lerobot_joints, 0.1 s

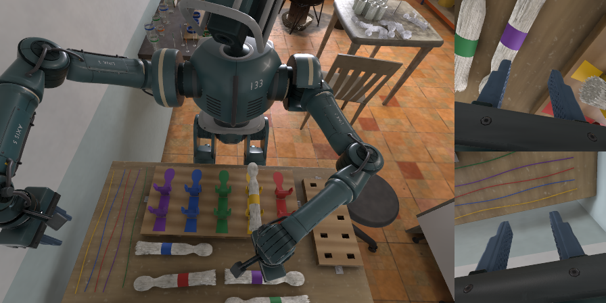R joints -42 137 30 72 -51 82 -82, 515 -405 221, -1 0 -100, 100 1 -1, 46. L joints 90 19 -90 72 -90 90 -22, 546 89 87, 0 1 -100, -96 -27 0, 46. Torso joints 399. Base. Camera 650 -20 771, -56 0 -83, -3 100 2
{"right_j1.pos": -41.7, "right_j2.pos": 137.1, "right_j3.pos": 30.0, "right_j4.pos": 72.3, "right_j5.pos": -51.3, "right_j6.pos": 82.4, "right_j7.pos": -82.1, "right_grip.pos": 42, "left_j1.pos": 90.1, "left_j2.pos": 19.4, "left_j3.pos": -90.3, "left_j4.pos": 72.0, "left_j5.pos": -90.2, "left_j6.pos": 90.5, "left_j7.pos": -21.5, "left_grip.pos": 42, "t1.pos": 398.9, "forward.pos": 0.0, "left.pos": 0.0, "turn_left.pos": 0.0}

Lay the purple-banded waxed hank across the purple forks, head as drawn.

{"right_j1.pos": -41.7, "right_j2.pos": 137.1, "right_j3.pos": 30.0, "right_j4.pos": 72.3, "right_j5.pos": -51.3, "right_j6.pos": 82.4, "right_j7.pos": -82.1, "right_grip.pos": 42, "left_j1.pos": 88.8, "left_j2.pos": 16.4, "left_j3.pos": -90.9, "left_j4.pos": 64.4, "left_j5.pos": -91.1, "left_j6.pos": 89.0, "left_j7.pos": -35.6, "left_grip.pos": 42, "t1.pos": 398.9, "forward.pos": -0.1, "left.pos": 0.1, "turn_left.pos": 0.0}
